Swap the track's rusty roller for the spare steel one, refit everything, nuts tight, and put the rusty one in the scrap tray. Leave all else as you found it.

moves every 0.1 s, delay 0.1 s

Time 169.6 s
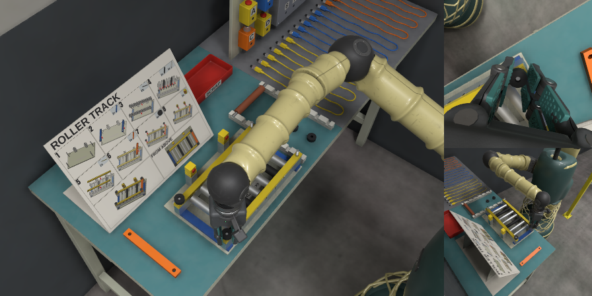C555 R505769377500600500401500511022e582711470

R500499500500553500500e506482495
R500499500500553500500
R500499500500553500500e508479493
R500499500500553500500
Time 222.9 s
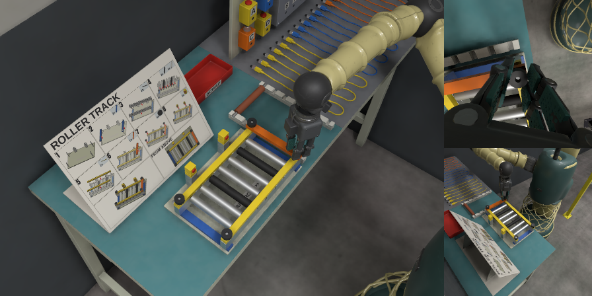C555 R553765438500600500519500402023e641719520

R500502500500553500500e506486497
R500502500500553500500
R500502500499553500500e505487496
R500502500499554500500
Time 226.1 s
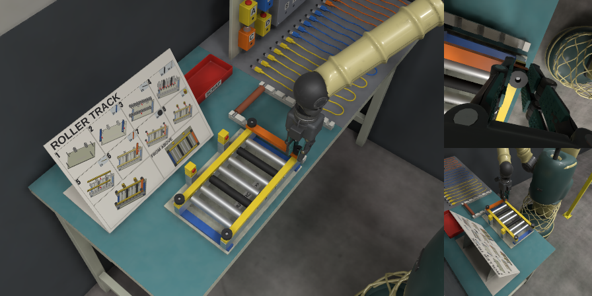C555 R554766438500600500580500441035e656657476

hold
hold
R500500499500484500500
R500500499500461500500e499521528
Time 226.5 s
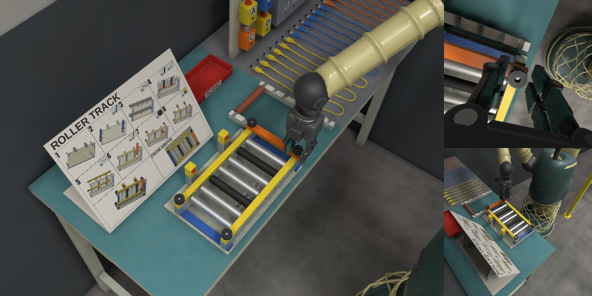C555 R553765438500600500586500449034e656658477

R500500501500448500500e498530537
R500500501500445500500e497531535
R500500499500445500500
R499500499500445500500e495528527
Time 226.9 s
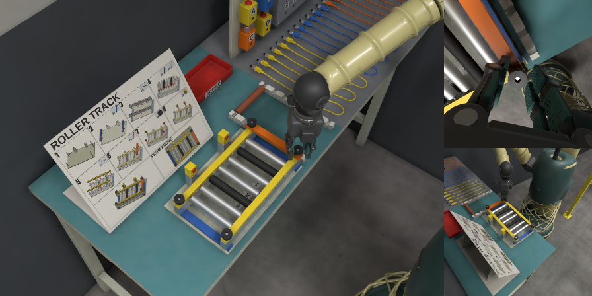C555 R554765438500600500596500527034e655670492

R499500500500445500500e494529526
R500500501500445500500e494528524
R500500500500445500500
R500500499501445500500e494525518
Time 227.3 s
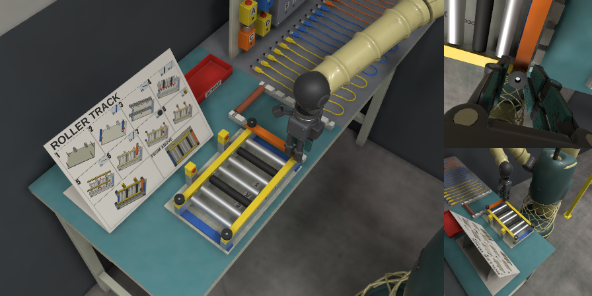C555 R553765438500600500544500590034e652682502

R500500499501445500500
R500501500500445500500e494524515
R500500500500446500500
R500500500500447500500e494521512
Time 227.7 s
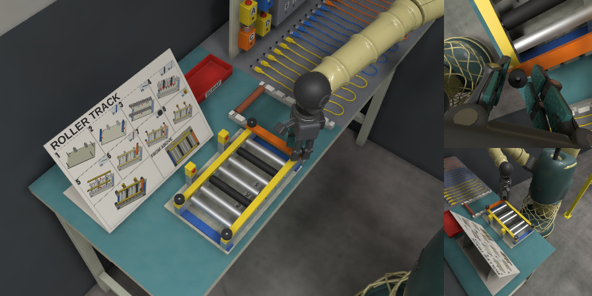C555 R553765438500600500464500593034e650692509

R500500499500447500500e494522512
R500500499500448500500
R500500500501448500500e494519509
R500499499501447500500
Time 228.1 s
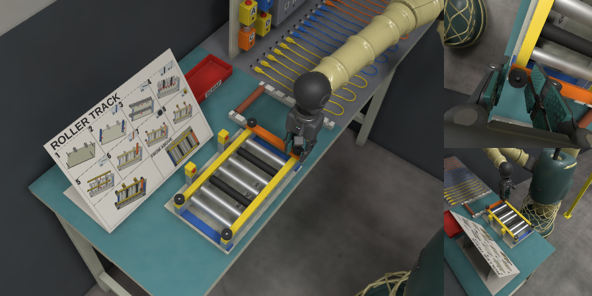C555 R553765438500600500408500539034e648701513

R500501500500447500500e494518508
R500500500500448500500
R500500500500448500500e494518507
R500500499500448500500
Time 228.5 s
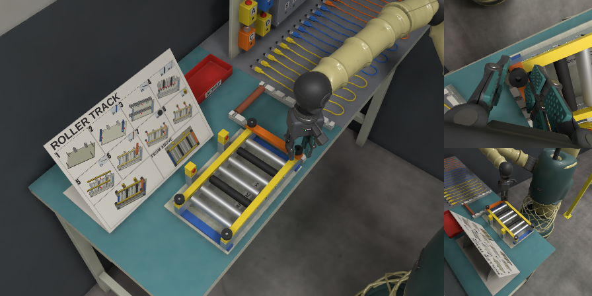C555 R553765438500600500408500462034e645708516

R500501500500448500500e494517505
R500500500501447500500
R500499499500447500500e494516505
R500499499500448500500
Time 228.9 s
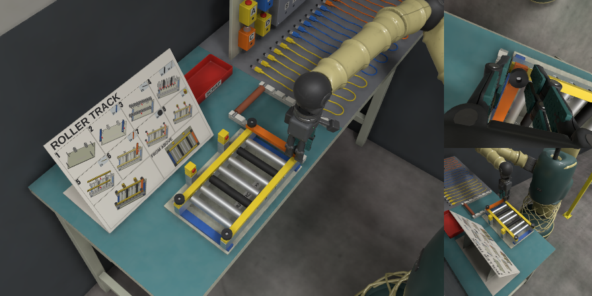C555 R553765438500600500463500407034e643715519

R500501500500448500500e494517504
R500500500500447500500
R500500500501450500500e494515503
R500500499501468500500
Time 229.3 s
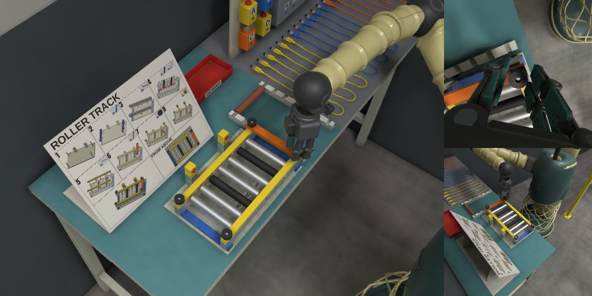C555 R553765438500600500539500408034e641721520

R500501499500488500500
hold
R500499500500500500480
hold
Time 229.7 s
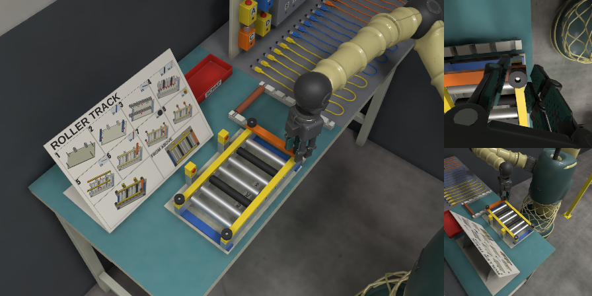C555 R553765438500600500549500413034e640722520

hold
hold
R500500500500503500500
R500500500500520500500
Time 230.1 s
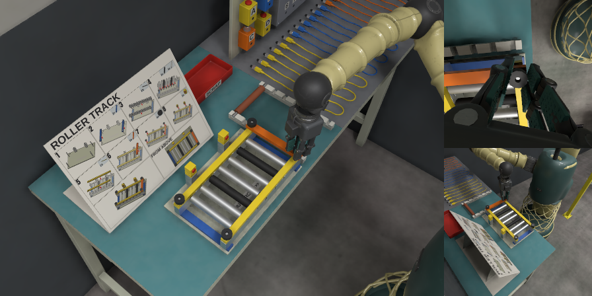C555 R553765438500600500547500412023e640722520

R500500500500540500500e504489498
R500500500500551500500
R500500500500553500500e505486496
R500500500500552500500
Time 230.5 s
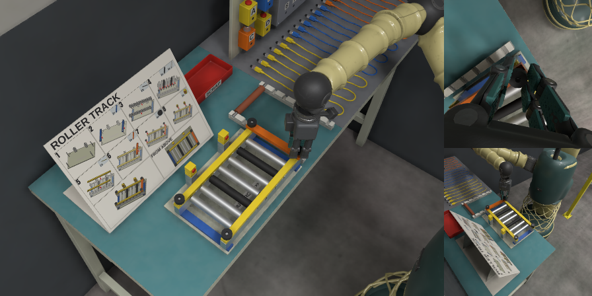C555 R553765438500600500481500402023e642716519

R500500500500552500500e505486496
R500500500500553500500
R500500500499553500500e505485495
R500500500500553500500
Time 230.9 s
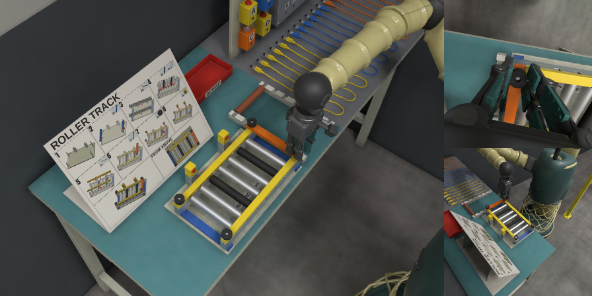C555 R553765438500600500416500445023e645710517

R500500500500552500500e505485494
R500500500500552500500
R500500500499553500500e506484493
R500500500500553500500
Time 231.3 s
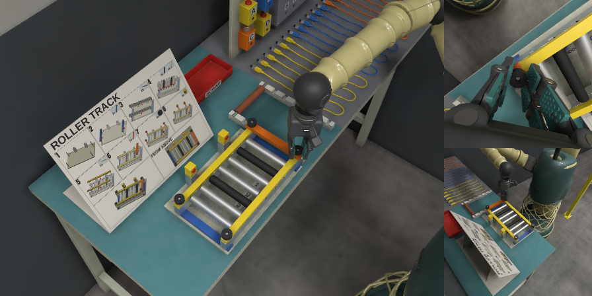C555 R553765438500600500402500522023e647702514

R500500500500552500500e505483492
R500500500500552500500
R500500500500553500500e506482491
R500500500500553500500
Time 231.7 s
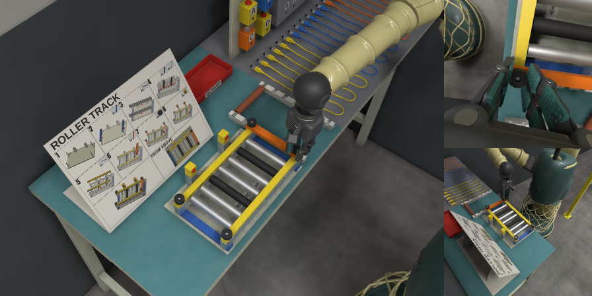C555 R553765438500600500447500585023e649695510

R500500500499554500500e506479488
R500500500500555500500e506479488
R500500499499555500500
R500500499499555500500e507477484
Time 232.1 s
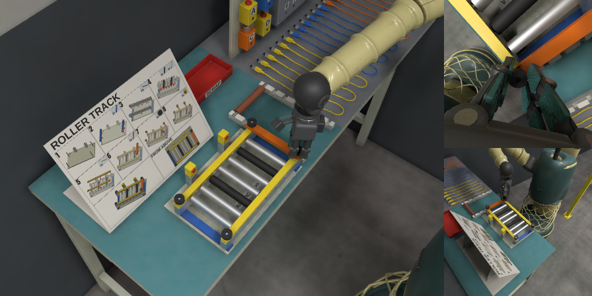C555 R553765438500600500527500596023e651685504

R500500499500555500500e506477483
R500500499500555500500
R500500499499555500500e506474478
R500500499500555500500e505475477
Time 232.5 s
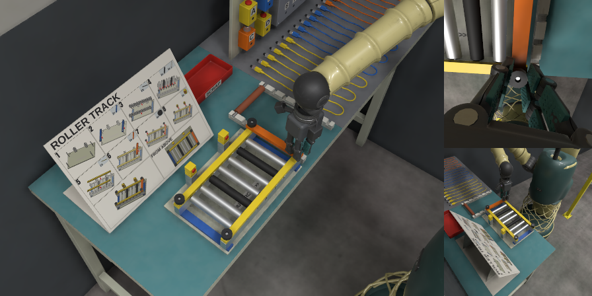C555 R553765438500600500589500545023e654674495

R500500499500555500500
R500500498500555500500e504471470
R500500498500555500500
R500500498500550500500e502474468
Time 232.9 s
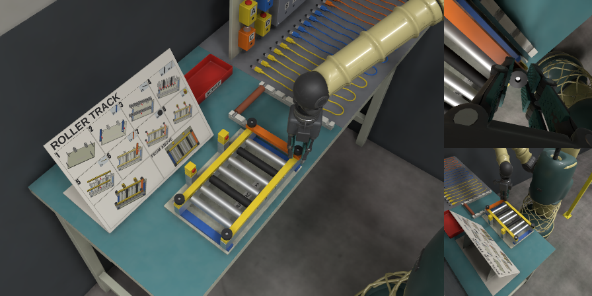C555 R553765438500600500593500464023e656661482

R500500498500530500500
hold
hold
R500499499500499500515
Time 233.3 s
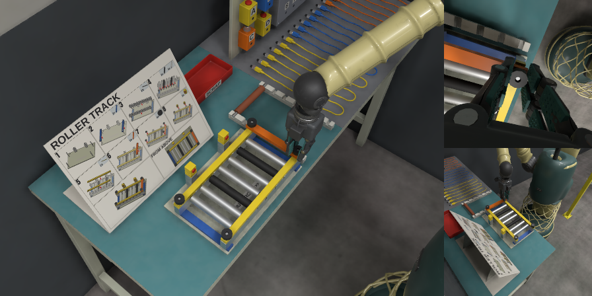C555 R554765438500600500580500440023e656658477

R500499498500499500511
hold
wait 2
R500499500
hold
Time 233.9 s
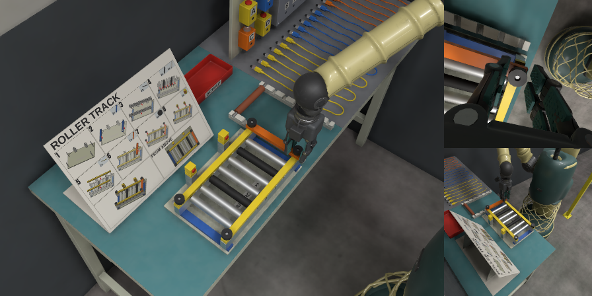C555 R554765438500600500581500441034e656658477

R500500500500486500500
R500500499500463500500e498520526
R500500500500449500500e497529535
R500501501500445500500e496530534
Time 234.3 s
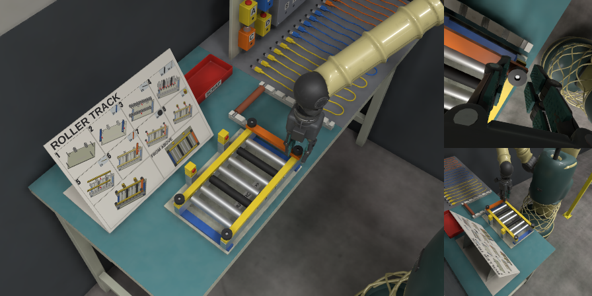C555 R554765438500600500596500473034e655665486

R500500500500445500500e495529530
R500500499500445500500e495529527
R500501500500445500500e495528525
R500501500500445500500e494527522
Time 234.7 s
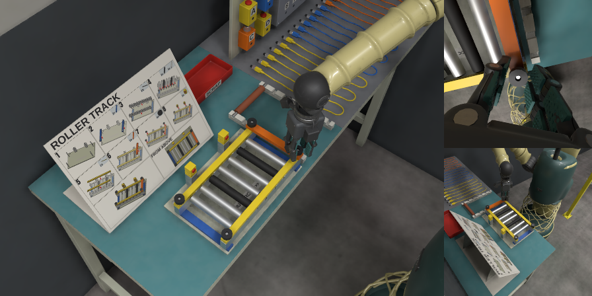C555 R554765438500600500584500554034e653677498

R500500499500445500500e494525520
R499500499500445500500e494525518
R500500500500445500500
R500501500500445500500e494523515
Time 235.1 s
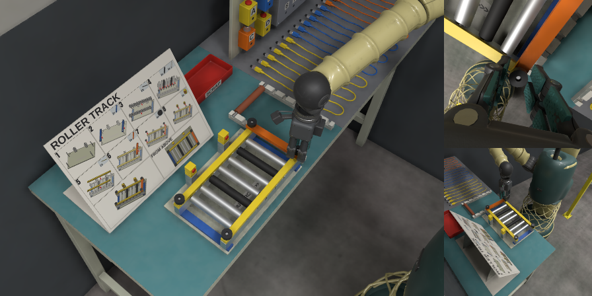C555 R553765438500600500517500599034e651688506

R500500500501446501500e494523514
R500501500501447500500
R500500500500447500500e494520510
R500500499500447500500e494521511
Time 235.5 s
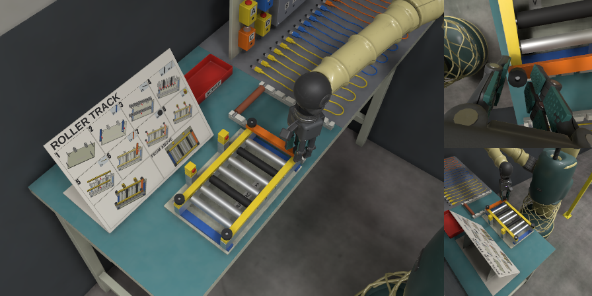C555 R554765438500600500440500580034e649697511

R500501500500448500500
R500500499500448500500e494518508
R500499499500448500500
R500500500501448500500e494518507
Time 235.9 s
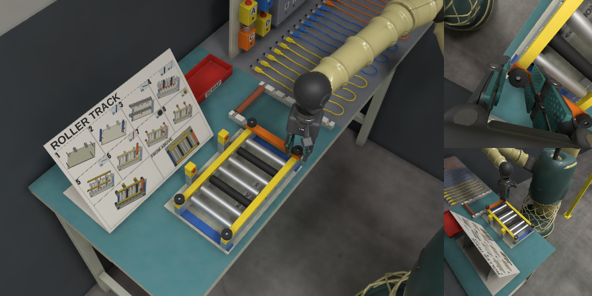C555 R553765438500600500401500512034e646705515

R500500500500447500500
R500501500500447500500e494518506
R500500500500448500500
R500501499501448500500e494516505
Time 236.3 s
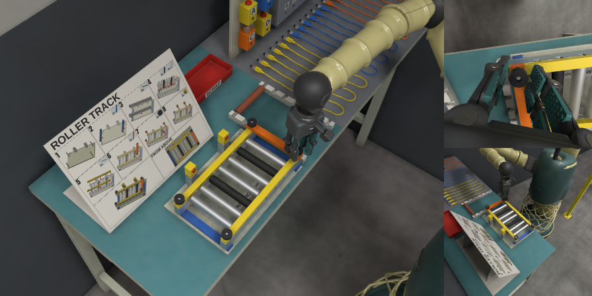C555 R554765438500600500422500438034e644712518

R500500499500447500500
R500500500500447500500e494516504
R500500500500448500500
R500500500500448500500e495515504
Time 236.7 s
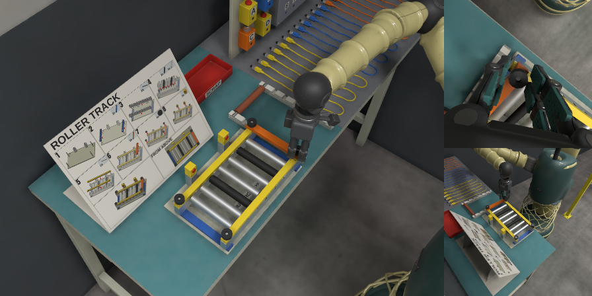C555 R553765438500600500490500401034e642719520

R500500499500449500500
R500500500500465500500e496510502
R500500500501486500500
hold
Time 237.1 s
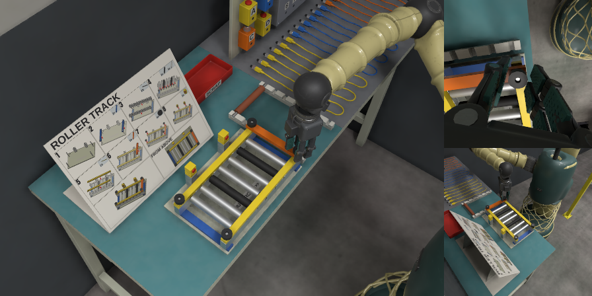C555 R554765438500600500549500413034e640723521

R500500499500500500480
hold
hold
hold
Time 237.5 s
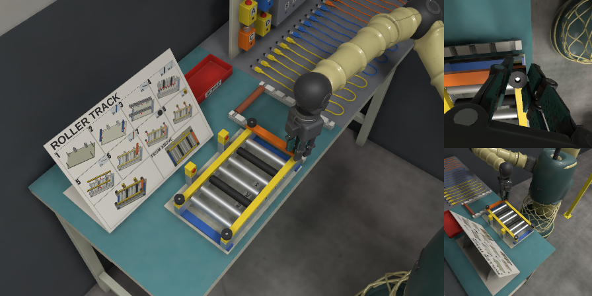C555 R553765438500600500549500413023e640723521

R500500500500502500500
R500500500500518500500
R500500500500539500500e504491498
R500500500500550500500
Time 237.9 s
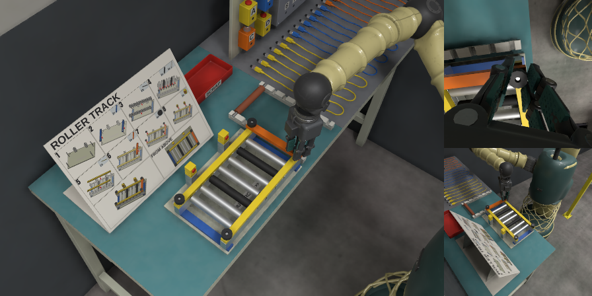C555 R553765438500600500532500405023e641720520

R500500500499553500500e505487497
R500500500499553500500
R500500500499553500500e506486496
R500500500500552500500
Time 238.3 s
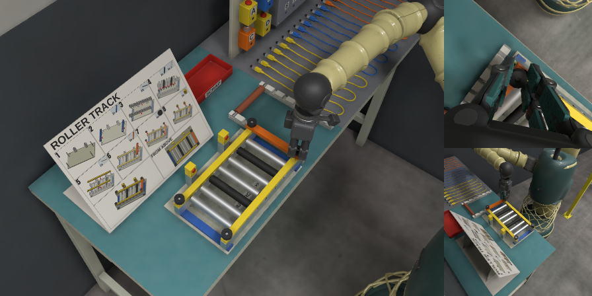C555 R553765438500600500454500411023e643714518

R500500500500552500500e505486496
R500500500499553500500
R500500500499553500500e506485495
R500500500500553500500
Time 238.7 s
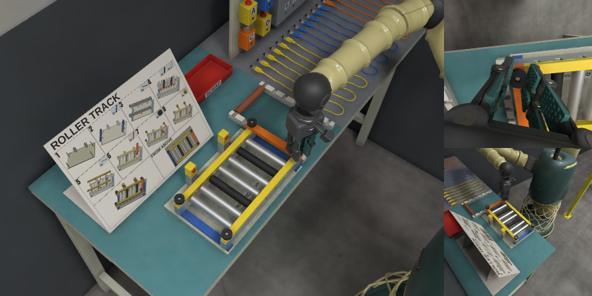C555 R553765438500600500404500471023e645707516

R500500500500552500500e505484493
R500500500500552500500
R500500500500553500500e506483492
R500500500500553500500
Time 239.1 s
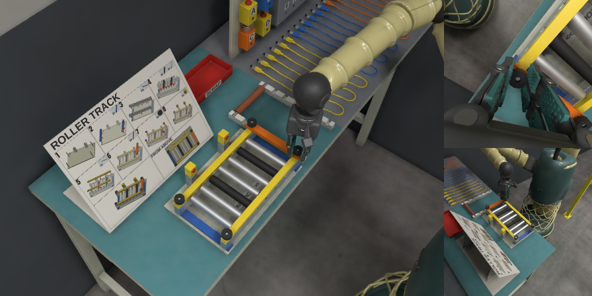C555 R553765438500600500412500547023e648700513

R500499500500552500500e506482491
R500499500500553500500
R500499500500554500500e505479489
R500499500500554500500
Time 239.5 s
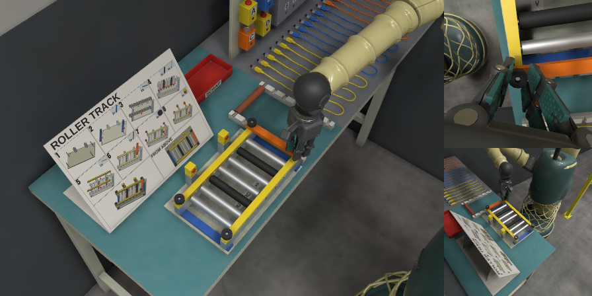C555 R553766438500600500473500596022e650691508

R500499499500555500500e506478486
R500499499500555500500
R500499499499555500500e506476483
R500499499499555500500e506476482
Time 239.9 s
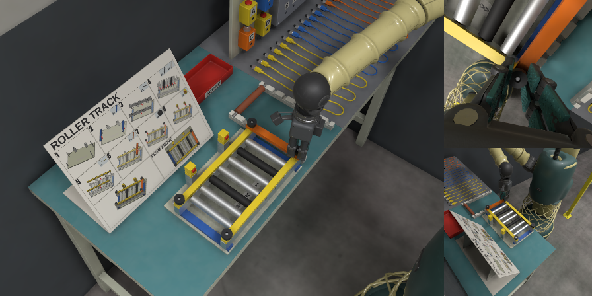C555 R553766438500600500553500585022e652681501

R500499499499555500500e506475480
R500499499500555500500e505474477
R500499499500555500500
R500499499500556500500e505472471
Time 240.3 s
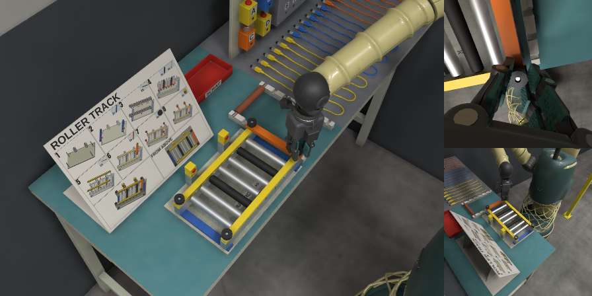C555 R553766438500600500598500518022e655669491

R500499498500556500500
R500499498500551500500e503473468
R500499498500531500500
R500499499500511500500
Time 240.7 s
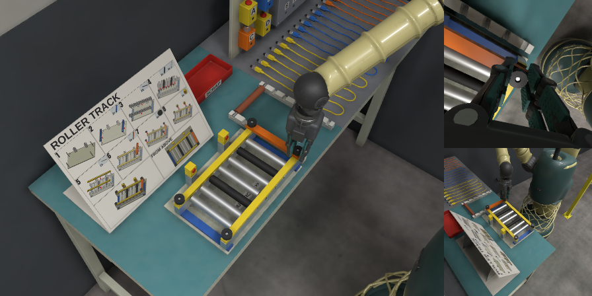C555 R554766438500600500583500444022e656659479

hold
hold
R500499499500500500514
R500499498500500500511
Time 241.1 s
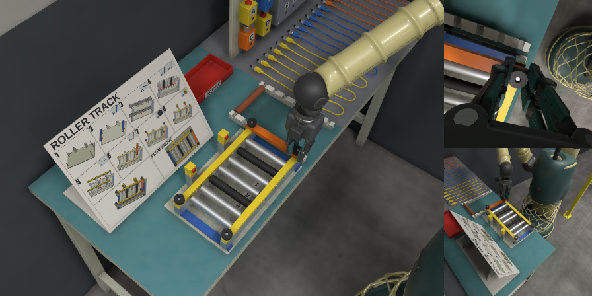C555 R554766438500600500580500440022e656659479

hold
hold
R500500500500496500500
R500500500500476500500e499514518
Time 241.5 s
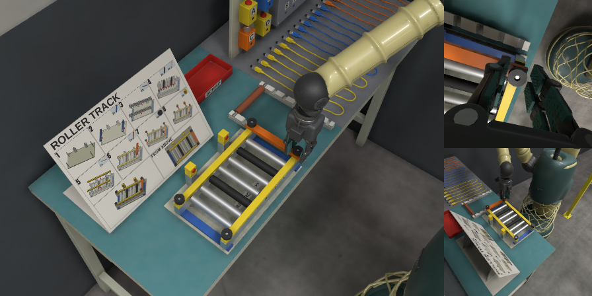C555 R554766438500600500581500441034e656659479

R500500500500456500500
R500501502500447500500e497529534
R499500500500445500500e495531533
R499500499500445500500e495530529
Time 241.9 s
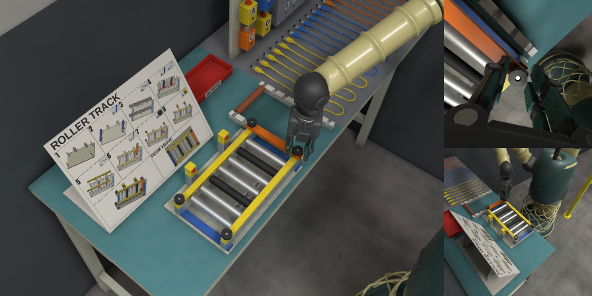C555 R554765438500600500600500502034e655670492

R500501500500445500500
R500501500500445500500e495527523
R500500499500445500500e494527522
R500500500501445500500e494526519
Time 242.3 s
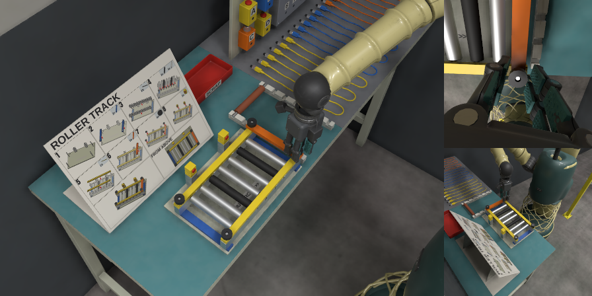C555 R553765438500600500565500576034e652682502

R500500500501445500500
R500500499500445500500e494523515
R500500500500445500500
R500501500500446500500e494522513
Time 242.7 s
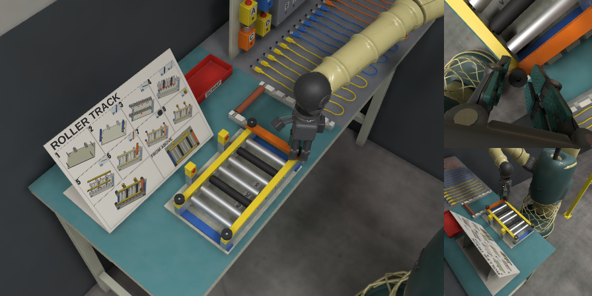C555 R553765438500600500488500599034e650692509

R500500499500447500500e493522511
R500500499501448500500e493520510
R500500500501448500500
R500500500500447500500e494518508
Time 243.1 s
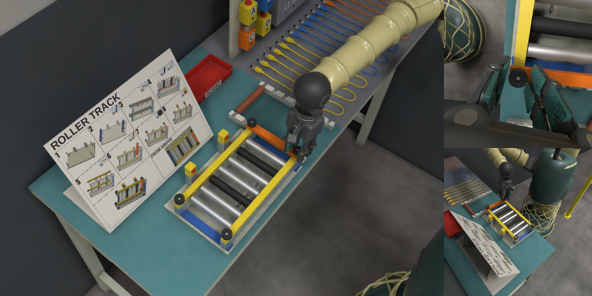C555 R553765438500600500420500560034e647700513

R500500500500447500500
R500501500500448500500e494519507
R500500499500448500500
R500500499500447500500e494517506
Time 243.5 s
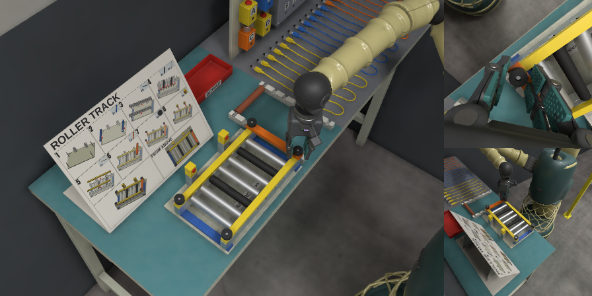C555 R554766438500600500401500485034e645708516

R500500500501447500500
R500501500501448500500e494517505
R500500499500448500500
R500500500500448500500e495516505
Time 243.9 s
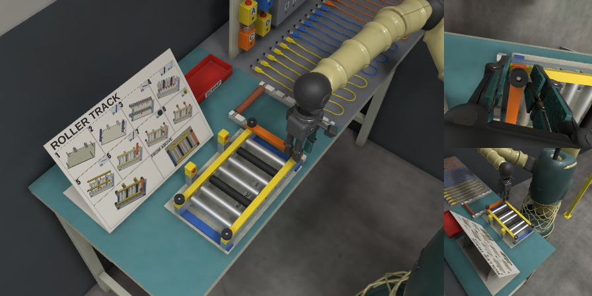C555 R554766438500600500442500419034e643715519

R500500500500448500500
R500500499500447500500e494516504
R500500500500447500500
R500501500500454500500e496513503
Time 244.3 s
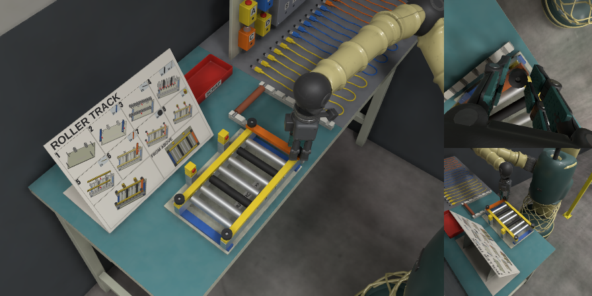C555 R554765438500600500518500402034e641722520

R500500500501474500500
hold
hold
R500500499500500500480
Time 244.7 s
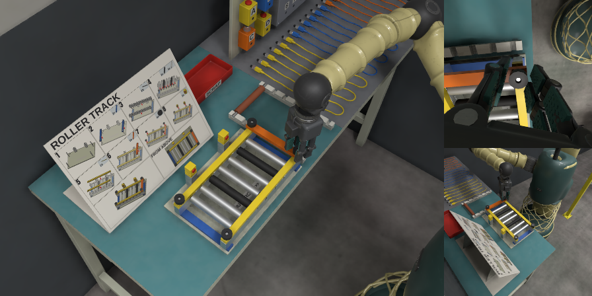C555 R553766438500600500549500413034e640723521

hold
hold
hold
R500500500500507500500
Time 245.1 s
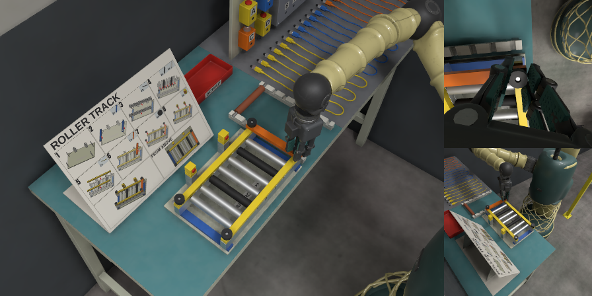C555 R553766438500600500549500413023e640723521

R500500500500527500500e503494499
R500500500500545500500
R500500500500552500500e505487497
R500500500500553500500
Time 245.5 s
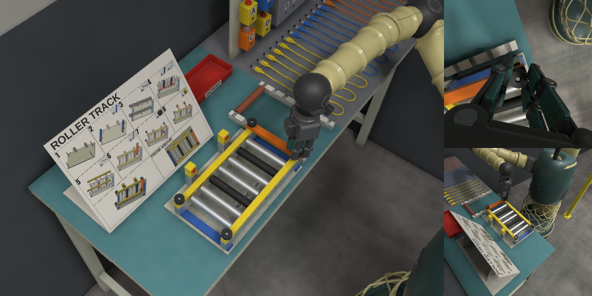C555 R553766438500600500504500400023e641719520

R500499500499553500500e506486497
R500499500499553500500
R500499500500553500500e505486496
R500499500500553500500
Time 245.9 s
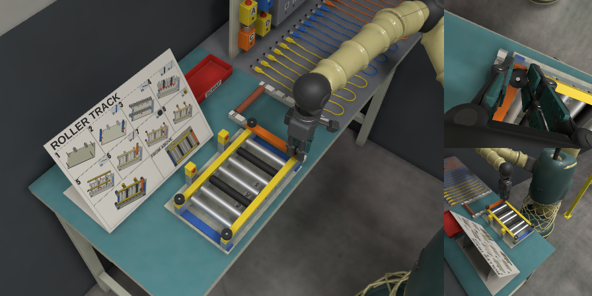C555 R553766438500600500431500428023e644712518

R500499500500553500500e506484495
R500499500500553500500
R500499500500553500500e506484494
R500499500500553500500
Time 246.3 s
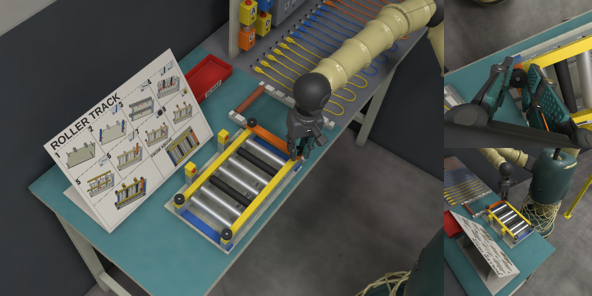C555 R553766438500600500400500499023e646705515

R500499500500553500500e506483493
R500499500500553500500
R500499500500553500500e506481491
R500499500500553500500
